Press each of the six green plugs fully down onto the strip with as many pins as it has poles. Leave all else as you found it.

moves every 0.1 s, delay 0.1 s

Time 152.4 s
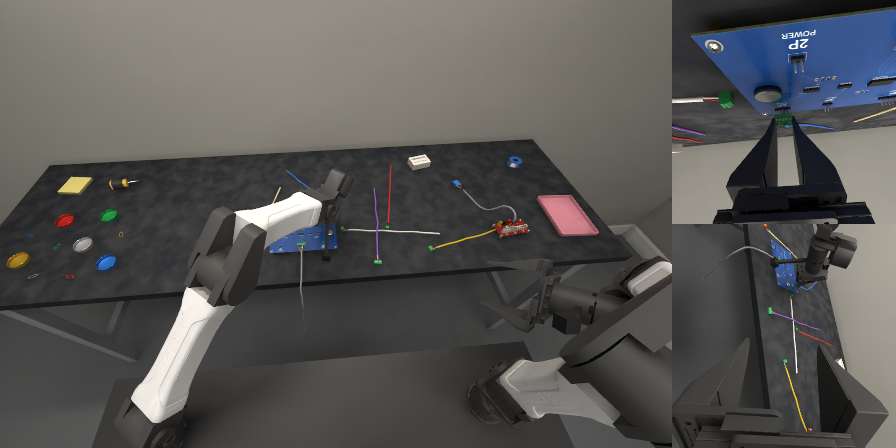C552 R570619312433545559523437574075 L495667386499568573400504495017 E495552

L462611417459502516500
L457624403453503518500
L450635393448503520500
L451636390447504521500
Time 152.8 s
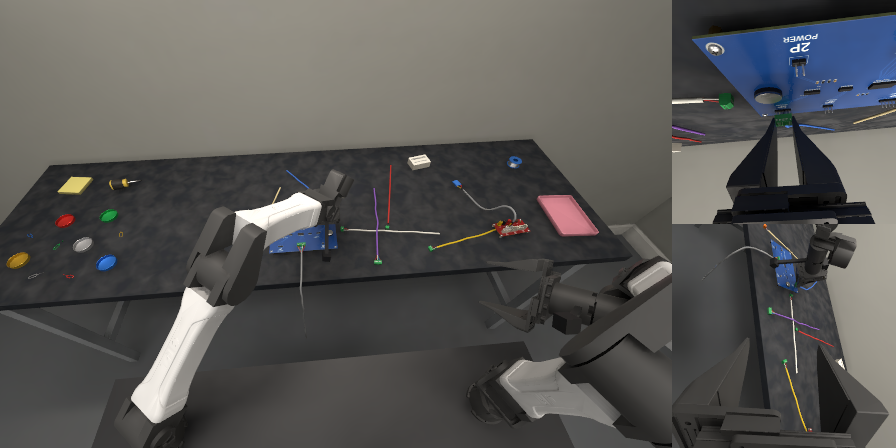C552 R570619312433545559523437574075 L494669386500569572400505495017 E495552

L451631393449504520500
L454616403454503519500
L461599416460503516500
L464583428466502514500
L471568439472502512500
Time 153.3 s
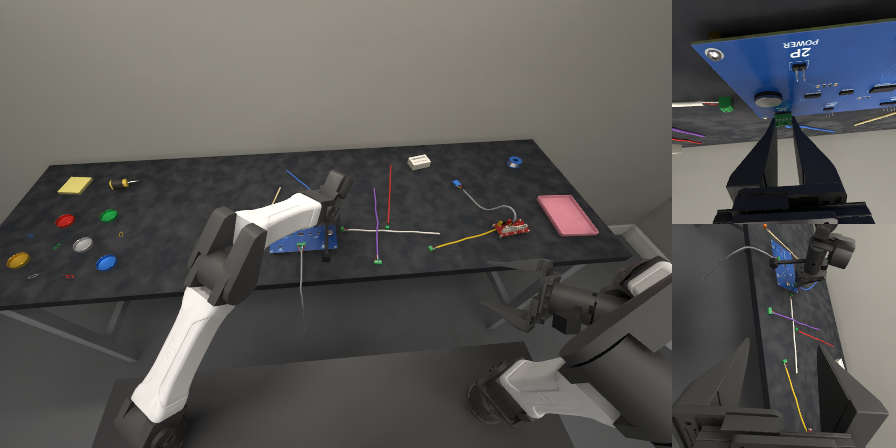C552 R570619312433545559523437574075 L494668386500568573400506495017 E495552

L476552452477501510500
L482537465482501508500
L488522475488501506500
L494507486493500503500
L498491499499500501500
L503478510504500499500
L507475511505500498500
hold
